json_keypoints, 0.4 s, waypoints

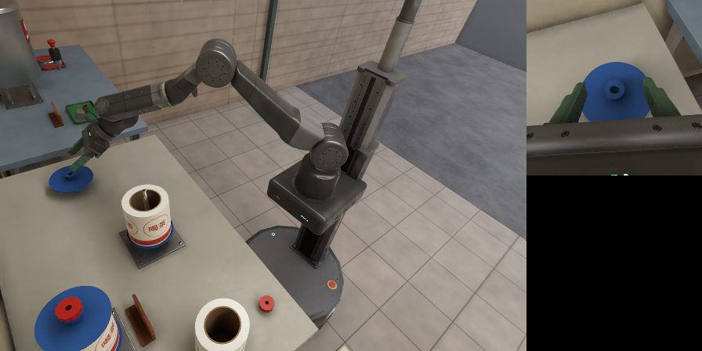R 648 -567 115, 73 -25 -64, -33 -94 -1, 71. Base. Camera 858 360 855, -59 -44 -67, -69 71 14
{"arm": {"points": [560.9, -537.2, 191.6, 663.1, -524.0, 114.9, 633.0, -610.3, 114.4]}, "base": [0.0, 0.0, 0.000]}

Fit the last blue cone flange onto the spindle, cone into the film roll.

{"arm": {"points": [560.8, -536.8, 192.0, 663.5, -522.3, 115.3, 632.3, -611.5, 114.9]}, "base": [0.0, 0.3, 0.000]}
